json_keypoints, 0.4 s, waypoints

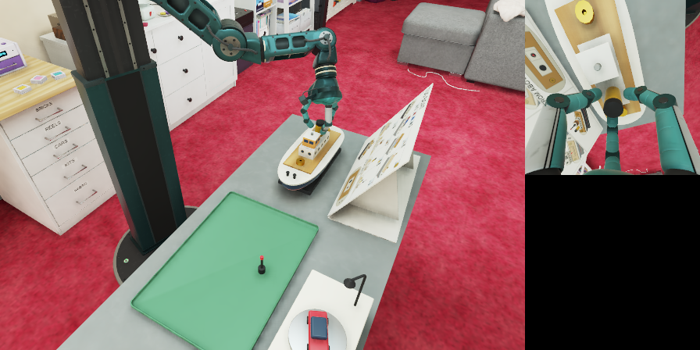R 408 392 926, -1 0 -100, -85 52 1, 39, tips 0 -27 152, 24 14 152, -24 14 152. Base. Camera 963 -355 1516, -56 51 -66, 67 74 1
{"arm": {"points": [409.0, 392.1, 1046.3, 433.4, 377.2, 926.1, 383.2, 407.7, 926.4], "thumb": [0.0, -27.3, 151.8], "index": [24.3, 14.0, 152.1], "middle": [-24.0, 13.9, 152.4]}, "base": [0.0, 0.0, 0.000]}

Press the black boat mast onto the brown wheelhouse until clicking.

{"arm": {"points": [404.2, 375.3, 1077.7, 440.4, 368.4, 959.7, 389.5, 399.1, 957.3], "thumb": [0.0, -28.2, 152.8], "index": [24.0, 14.1, 152.0], "middle": [-24.2, 14.1, 152.4]}}
